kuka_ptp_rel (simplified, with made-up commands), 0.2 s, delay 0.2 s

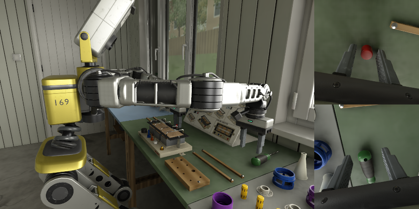R joints 91 43 -97 61 94 -85 8, 562 -340 82, 0 0 -100, -17 98 0, 53. L joints 91 26 -109 77 -85 72 -128, 519 138 19, 0 0 -100, -3 100 0, 36. Torso joints 301. Base. Camera -6 -779 398, 38 89 -23, 92 -39 -1

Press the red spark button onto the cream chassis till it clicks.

L: GRIP(0.0)
